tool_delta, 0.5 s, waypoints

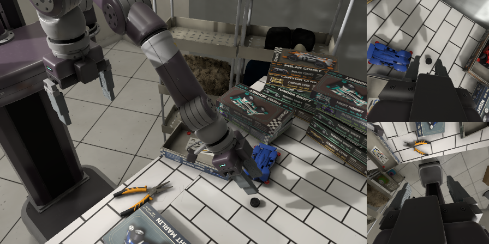R -200 387 487, 0 100 0, -68 0 -73, 94. L 158 595 451, 59 78 -22, -35 0 -94, 42. Camera 670, -1 67 74, 100 1 0

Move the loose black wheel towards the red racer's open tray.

R499500500 L499499509500501500500
